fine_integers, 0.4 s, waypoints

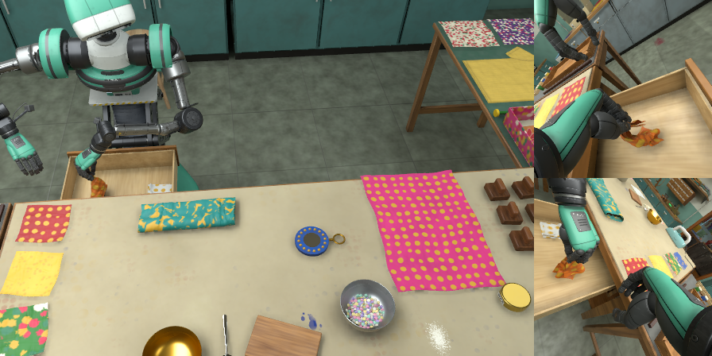R 455 -271 943, 0 1 -100, 78 63 0, 32, tips 15 23 124, 21 70 126, 4 71 125, -13 72 122, -28 73 109. L 418 -104 845, -1 0 -100, -32 95 0, 0, tips 15 -40 125, 22 -50 126, 3 -50 126, -13 -47 122, -28 -49 110. Base. Camera 1759 420 2270, -66 8 -75, 10 99 1
45503,-27098,94332,-13543,-28269,-66,3222,1488,2341,12394,2072,7048,12551,384,7077,12520,-1251,7153,12163,-2776,7337,10895,41830,-10371,84500,5084,-30921,-26,0,1487,-4015,12518,2242,-5038,12569,331,-5021,12559,-1257,-4669,12204,-2808,-4933,10961,0,0,0

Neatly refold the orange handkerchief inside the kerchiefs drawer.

46862,-28980,94328,-6719,-30636,-127,3228,1499,2322,12397,2070,7054,12549,387,7083,12517,-1248,7159,12160,-2771,7355,10896,41192,-8204,90226,10027,-29661,-61,0,1581,-5388,12066,2081,-4274,12281,378,-4689,12403,-1257,-4662,12204,-2798,-4929,10962,-2,-7,-3
